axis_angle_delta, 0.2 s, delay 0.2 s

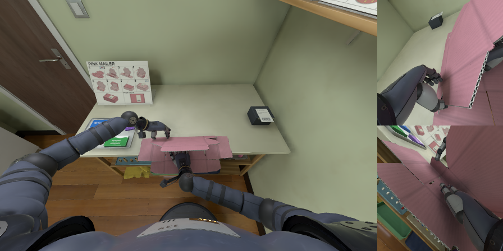R 409 48 742, 29 2 -96, 93 25 29, 29, tips 55 104 74, 27 142 98, 5 152 103, -18 145 98, -40 123 85. L 509 150 837, -13 -7 -99, -52 85 0, 49, tips 15 -14 124, 21 -77 125, 4 -79 125, -12 -80 122, -27 -82 109. Base. Head 0 52. Camera 124 -1 1450, 62 0 -79, 0 -100 0

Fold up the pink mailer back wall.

right position: 0.1 -0.1 -0.9; rotation: -0.24 -0.97 0.03 0.3; gripper: 2.5; index: 0.0 0.0 -0.1; middle: -0.1 -0.5 0.5; ring: 0.0 0.0 0.0; little: 0.0 0.0 0.0
left position: -1.2 0.1 -1.1; rotation: 0.65 -0.74 -0.15 5.3; gripper: 4.9; thumb: 0.0 0.0 0.0; index: 0.1 0.2 0.0; middle: 0.0 -0.1 0.0; ring: 0.0 0.0 0.0; little: 0.0 0.0 0.0
base: 0.0 0.0 0.0
head: -0.1 0.0
